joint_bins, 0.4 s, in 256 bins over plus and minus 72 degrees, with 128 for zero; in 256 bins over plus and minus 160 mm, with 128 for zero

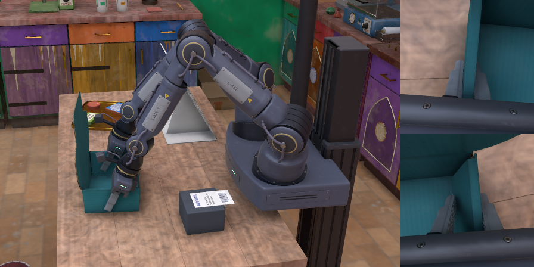R joints -44 69 -48 98 61 12 -32, 574 -117 39, 46 -8 -89, -6 -100 6, 31. L joints -29 60 -28 100 -8 3 20, 562 111 24, 43 -1 -90, -4 -100 0, 9. Torso joints 539. Base. Camera 524 1492 923, -15 -89 -44, -99 15 2

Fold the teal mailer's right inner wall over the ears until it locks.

135 121 136 129 127 124 123 41 128 128 128 128 128 128 128 0 127 128 128 128
